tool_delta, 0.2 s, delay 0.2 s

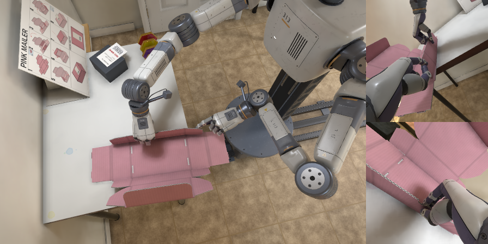R -142 909 338, -2 100 7, 16 7 -98, 0, tips 15 35 123, 21 47 124, 4 48 123, -13 47 122, -28 49 109. L 97 931 378, -38 91 -15, 85 41 32, 0, tips 32 -78 95, 29 -110 121, 6 -40 64, -10 -37 59, -22 -37 55. Camera 1761, -2 92 40, 100 2 0

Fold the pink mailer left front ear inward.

R498499506500500500500t502529487i498481490m500496498r502496498l501500499 L446448519489512530500t501500499i500500500m500500500r500499500l500500500
